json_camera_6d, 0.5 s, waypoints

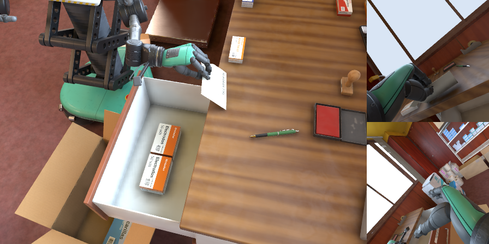R -493 -241 789, 95 25 -16, -30 78 -56, 96, tips 15 -12 123, 21 106 124, 4 106 125, -13 107 122, -28 104 102. L 67 -139 884, 76 43 49, -63 31 71, 0, tips 16 -38 124, 21 -49 125, 4 -49 125, -13 -47 122, -28 -48 109. Camera 975, -6 -52 -85
{"right": {"position": [-0.493, -0.241, 0.789], "rotation": [0.018, -0.578, -0.816, -0.296, 0.776, -0.557], "gripper": 0.096, "thumb": [0.015, -0.012, 0.123], "index": [0.021, 0.106, 0.124], "middle": [0.004, 0.106, 0.125], "ring": [-0.013, 0.107, 0.122], "little": [-0.028, 0.104, 0.102]}, "left": {"position": [0.067, -0.139, 0.884], "rotation": [-0.155, 0.850, -0.504, -0.628, 0.309, 0.714], "gripper": 0.000, "thumb": [0.016, -0.038, 0.124], "index": [0.021, -0.049, 0.125], "middle": [0.004, -0.049, 0.125], "ring": [-0.013, -0.047, 0.122], "little": [-0.028, -0.048, 0.109]}}

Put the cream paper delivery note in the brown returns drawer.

{"right": {"position": [-0.493, -0.243, 0.782], "rotation": [0.015, -0.567, -0.824, -0.297, 0.784, -0.545], "gripper": 0.096, "thumb": [0.015, -0.012, 0.123], "index": [0.021, 0.106, 0.124], "middle": [0.004, 0.106, 0.125], "ring": [-0.013, 0.107, 0.122], "little": [-0.028, 0.104, 0.102]}, "left": {"position": [0.066, -0.143, 0.877], "rotation": [-0.146, 0.857, -0.494, -0.625, 0.307, 0.717], "gripper": 0.000, "thumb": [0.016, -0.047, 0.121], "index": [0.020, -0.042, 0.122], "middle": [0.004, -0.048, 0.124], "ring": [-0.013, -0.046, 0.122], "little": [-0.028, -0.048, 0.109]}}
